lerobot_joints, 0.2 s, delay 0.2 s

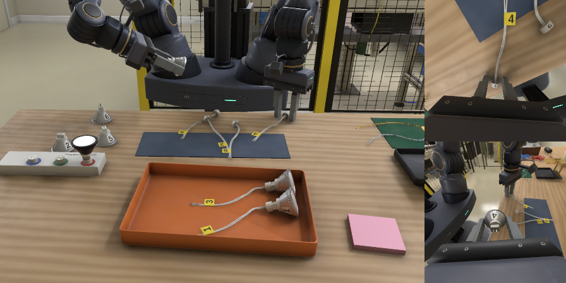R joints 7 35 13 94 30 76 60, 415 -40 132, -36 79 -50, 91 42 0, 48. L joints -2 20 -1 119 -29 45 -3, 383 227 14, 0 0 -100, -42 -91 0, 30. Torso joints 408. Camera 1336 219 450, -86 -16 -48, -18 98 0
{"right_j1.pos": 7.1, "right_j2.pos": 34.6, "right_j3.pos": 13.0, "right_j4.pos": 94.3, "right_j5.pos": 30.3, "right_j6.pos": 75.5, "right_j7.pos": 60.4, "right_grip.pos": 44, "left_j1.pos": -1.6, "left_j2.pos": 20.0, "left_j3.pos": -1.1, "left_j4.pos": 118.9, "left_j5.pos": -28.7, "left_j6.pos": 45.0, "left_j7.pos": -3.0, "left_grip.pos": 27, "t1.pos": 407.8}

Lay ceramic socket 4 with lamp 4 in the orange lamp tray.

{"right_j1.pos": 7.1, "right_j2.pos": 34.6, "right_j3.pos": 13.0, "right_j4.pos": 94.3, "right_j5.pos": 30.3, "right_j6.pos": 75.6, "right_j7.pos": 60.5, "right_grip.pos": 35, "left_j1.pos": -1.6, "left_j2.pos": 19.9, "left_j3.pos": -1.1, "left_j4.pos": 118.8, "left_j5.pos": -28.7, "left_j6.pos": 45.1, "left_j7.pos": -3.0, "left_grip.pos": 0, "t1.pos": 407.8}
